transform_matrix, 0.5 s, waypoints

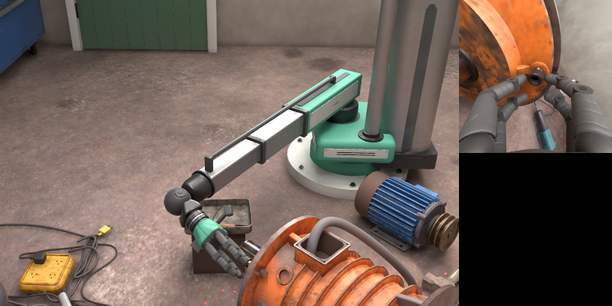R 391 913 270, -70 65 -29, 27 62 74, 28, tips 18 -22 147, 18 22 146, -18 22 147, -18 -22 146. Camera 349 1907 1184, 6 -86 -51, -100 -6 -1
matrix: -0.664 0.271 -0.697 0.391 -0.435 0.618 0.655 0.913 0.608 0.738 -0.293 0.270; gripper: 0.028; thumb: 0.018 -0.022 0.147; index: 0.018 0.022 0.146; middle: -0.018 0.022 0.147; ring: -0.018 -0.022 0.146

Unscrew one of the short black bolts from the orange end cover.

matrix: -0.642 0.328 -0.694 0.390 -0.367 0.663 0.653 0.913 0.674 0.673 -0.305 0.270; gripper: 0.022; thumb: 0.018 -0.017 0.147; index: 0.018 0.021 0.147; middle: -0.018 0.013 0.147; ring: -0.018 -0.012 0.147
